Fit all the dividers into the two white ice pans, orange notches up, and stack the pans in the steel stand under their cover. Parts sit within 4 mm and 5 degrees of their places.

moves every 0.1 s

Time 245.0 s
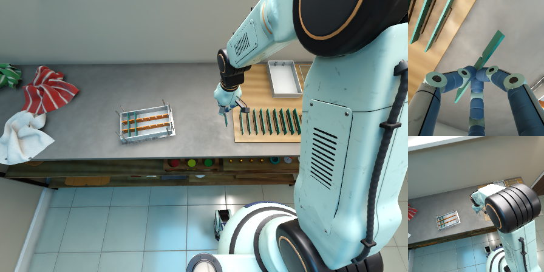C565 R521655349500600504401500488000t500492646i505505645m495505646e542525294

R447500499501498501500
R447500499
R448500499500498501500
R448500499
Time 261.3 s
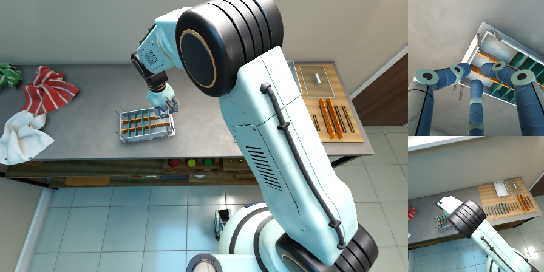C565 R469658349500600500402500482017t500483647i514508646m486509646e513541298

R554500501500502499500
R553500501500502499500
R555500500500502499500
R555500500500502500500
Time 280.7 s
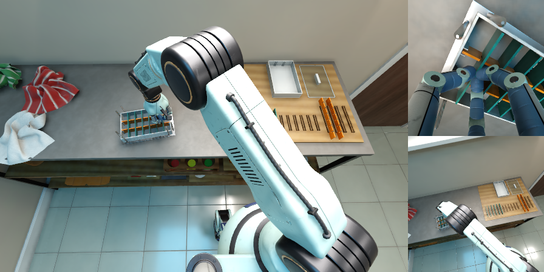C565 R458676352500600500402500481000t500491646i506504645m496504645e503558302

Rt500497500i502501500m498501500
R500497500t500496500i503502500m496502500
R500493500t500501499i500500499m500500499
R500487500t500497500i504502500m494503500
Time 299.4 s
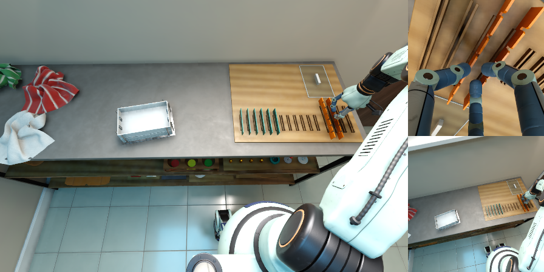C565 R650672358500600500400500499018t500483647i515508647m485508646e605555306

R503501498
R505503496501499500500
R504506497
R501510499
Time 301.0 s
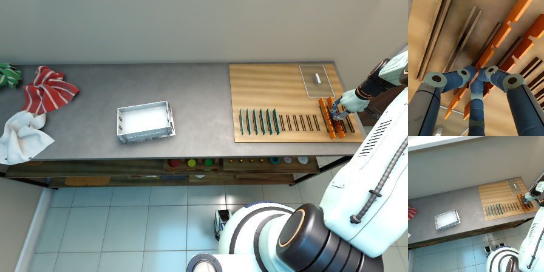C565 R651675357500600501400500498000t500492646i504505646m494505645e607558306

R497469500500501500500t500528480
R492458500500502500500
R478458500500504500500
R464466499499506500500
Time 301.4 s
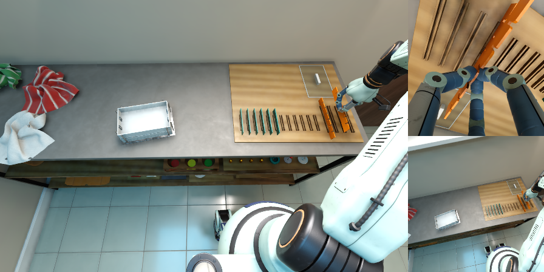C565 R644659357501600501400501503000t500492646i504505646m494505645e601546302

R454477500499508500500
R448486500499510500500
R446494500500510500500
R446498499500510500500
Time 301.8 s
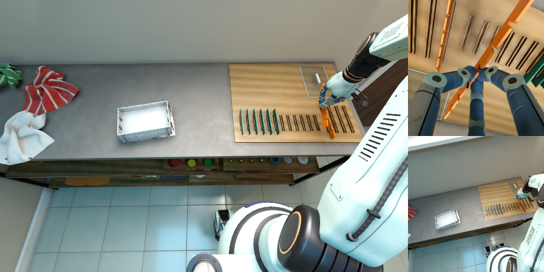C565 R621653356502600501402502517000t500492646i504505646m494505645e588535299

R447499499499510500500
R446500500500510501500
R446500500500510501500
R446500499500510500500
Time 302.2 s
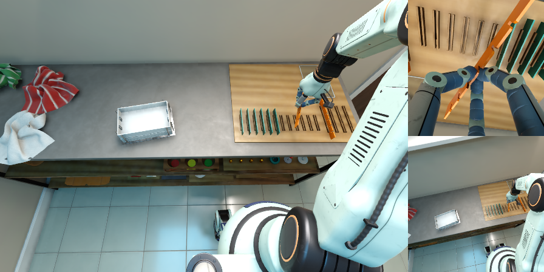C565 R597653356502600501405502533000t500492646i504505646m494505645e576529298

R447500500500510500500
R447500500500510501500
R446500500500510501500
R447500499500510500500
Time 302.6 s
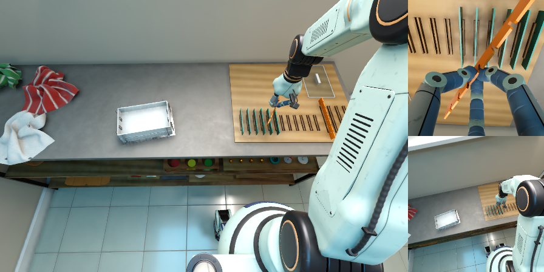C565 R576653356502600501411502545000t500492646i504505646m494505645e565526298

R447500499500510500500
R446500499500510500500
R446500500500510501500
R446499500500510501500
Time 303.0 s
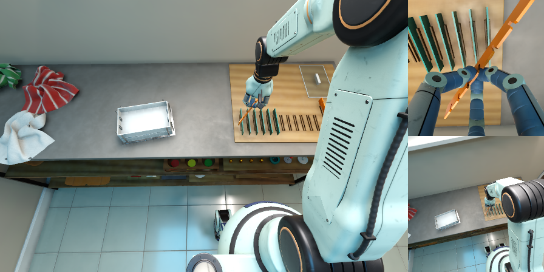C565 R550653355503600501420502560000t500492646i504505646m494505645e554526297

R447499500500510500500
R447500500500510500500
R446501500500510501500
R447500499501510501500
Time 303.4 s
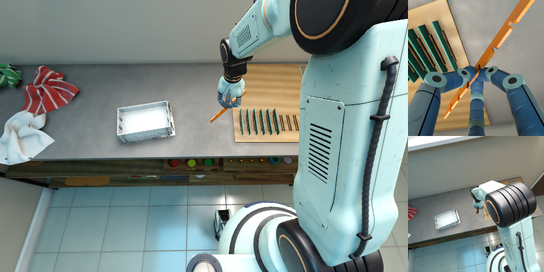C565 R526653355503600500430502572000t500492646i504505646m494505645e543528297

R447500500501510500500
R446500500500510500500
R446500500500510500500
R447500500501510501500
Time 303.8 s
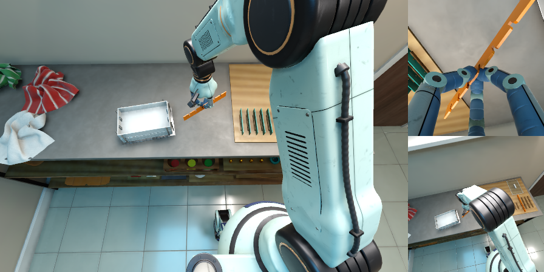C565 R502653354504600500442502582000t500492646i504505646m494505645e531531298

R447500499501510501500
R446500499500510500500
R446500500500510500500i470480470
R446500500501510501500
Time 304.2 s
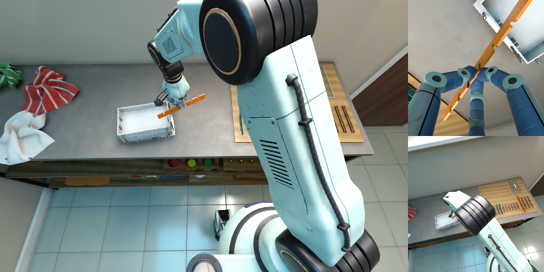C565 R478653354505600500456502590000t500492646i504505646m495505645e519538298

R446500500501510501500
R447500499501510500500
R447501499501510500500
R447501500500510501500
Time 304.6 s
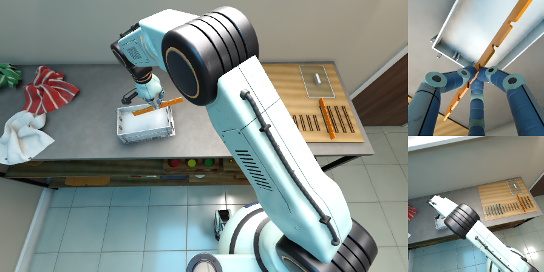C565 R454653354505600500470501595000t500492646i504505646m495505645e506548298

R450504500500509501500
R458507500501507500500
R473512500501505500500
R489514500
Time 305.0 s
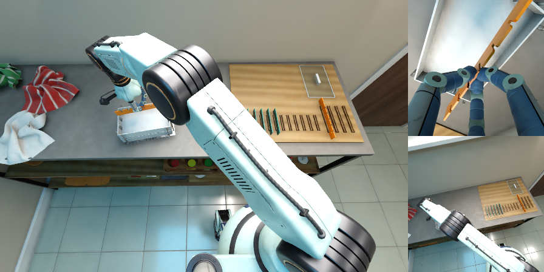C565 R439656353505600500479501598000t500492646i504505646m495505645e496563298

R497509500
R500503500
hold
hold
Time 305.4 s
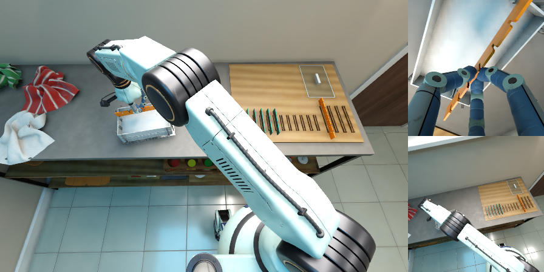C565 R438659353505600500480501598000t500492646i504505646m495505645e495564298

R501500501500500502500
R502500502500499504500
R502501502499498504500
R502502501499499503500
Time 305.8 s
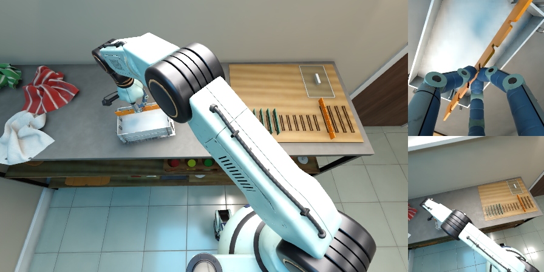C565 R439659354500600500478500598000t500492646i504505646m495505645e496562299

R501502501
R500503500500500501500
R500505500
R500506500
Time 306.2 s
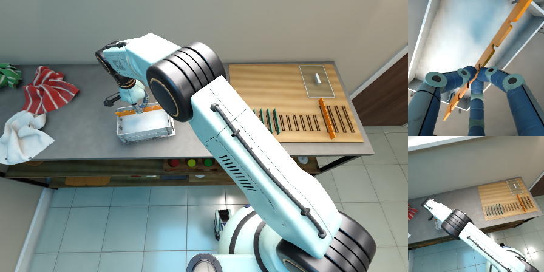C565 R439661354499600500478500598000t500492646i504505646m495505645e497562300

R499505500
R498505500
R499507500499500501500
R501509500499500502500
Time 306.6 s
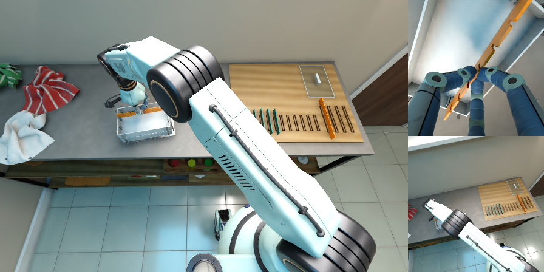C565 R439664354498600499478501598000t500492646i504505646m495505645e497564300

R502509500500500503500
R501509500500500503500
R500508500
R500507500
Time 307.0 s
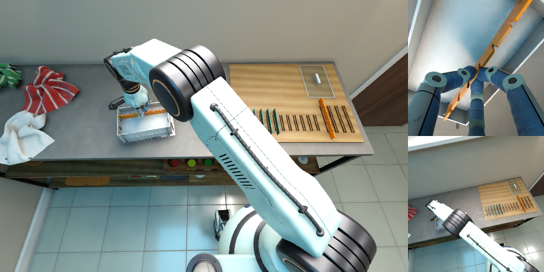C565 R439668354495600498478500598000t500492646i504505646m495505645e497565301

R500506500
R500505500
R500503500
hold
hold
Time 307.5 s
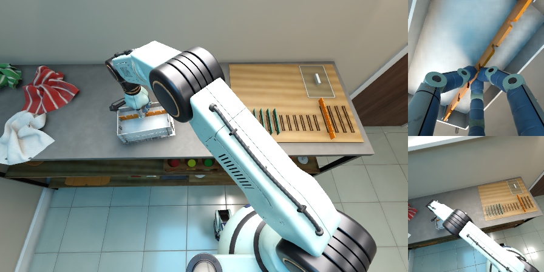C565 R439669354495600499478500598000t500492646i504505646m495505645e497566301

Rt500515491i483489487m517489488
R500500500t500499500i499500500m501500500
Rt500498500i502501500m498501500
Rt500497500i503502500m497502500
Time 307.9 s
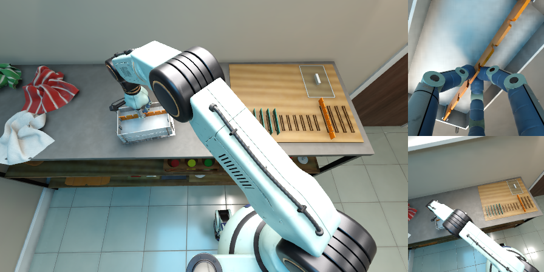C565 R439669354495600499478500598004t500489647i506506646m493506646e497566301

R500500500t500494500i507503500m495502500
R500498500t500493499i507502500m495502500
R500492500t500495500m495501501
R502485500500499500500t500499500i503501500
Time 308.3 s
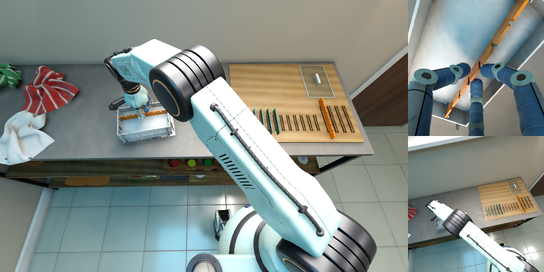C565 R439667354495600499478500597016t500483646i513508646m487508646e497565301

R511477500500497500500
R523475500500496500500i501500500m498501500
R537483501500493500500
R549493501500491500500
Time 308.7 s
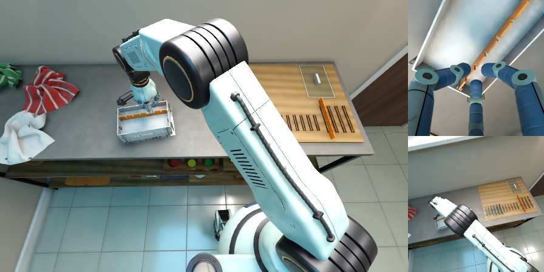C565 R452659354494600499469500595017t500483646i514509646m485509646e504553300

R553498500500490500500
R553499500500490499500
R553500500500490499500
R553500500500490499500
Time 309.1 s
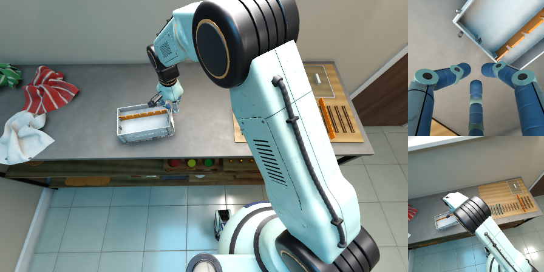C565 R475658354495600499455499589018t500483646i514509646m485509646e516542300

R554500500501490499500
R554500500501489499500
R553500500500489499500
R552500501500490499500
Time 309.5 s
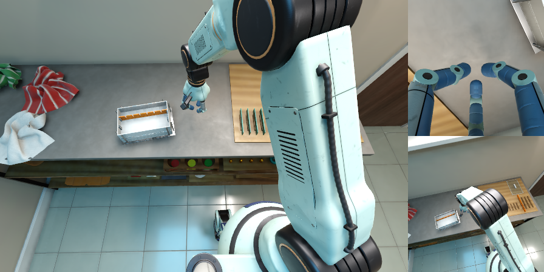C565 R499658355495600499441498581018t500483646i514509646m485509646e528535300

R553500501500490499500
R554500500500490499500
R553500500500490499500
R553500501500490499500
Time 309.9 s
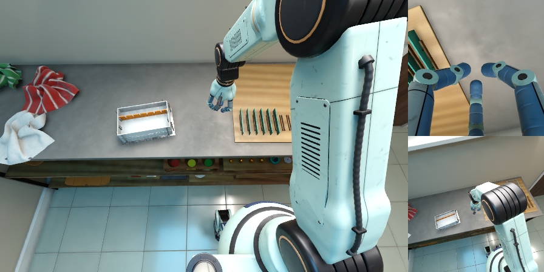C565 R523658355496600499429498570018t500483646i514509646m485509646e540531301

R552500501501490499500
R553500500501490499500
R553500500500490499500
R553500500500490499500
